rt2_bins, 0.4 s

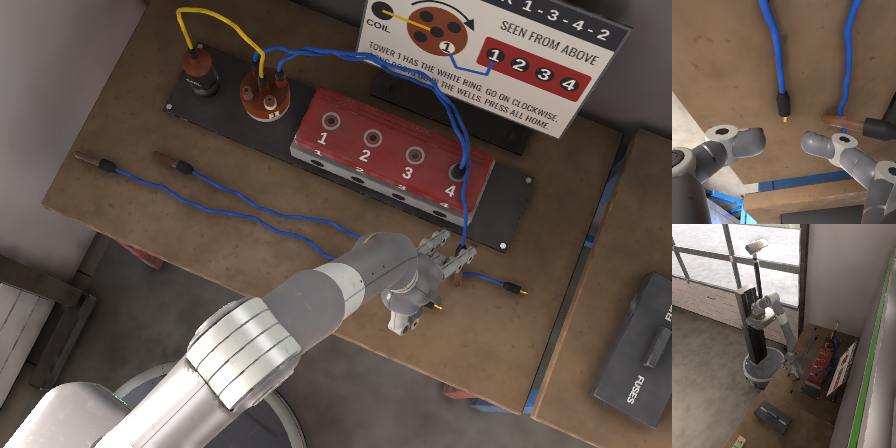R 620 -219 66, 13 -33 -94, 99 5 11, 32, tips 0 -29 158, 30 125 157, 0 26 160, -30 122 160. Base. Camera 360 -190 1507, 19 13 -97, 58 -81 0

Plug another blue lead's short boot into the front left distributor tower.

0 128 127 124 126 129 129 203 128 128 128 128 128 128 128 128 128 128 128 128 128 128 128
